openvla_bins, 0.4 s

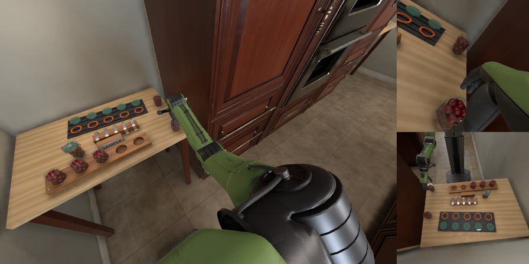R -139 -74 850, 0 64 77, -30 -73 61, 76, tips 15 0 125, 23 92 125, 7 92 125, -10 41 65. Base. Camera 698, 0 -64 -77

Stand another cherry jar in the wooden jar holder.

128 137 139 128 128 128 159 128 137 128 128 119 128 128 118 128 128 128 128 128 128 128
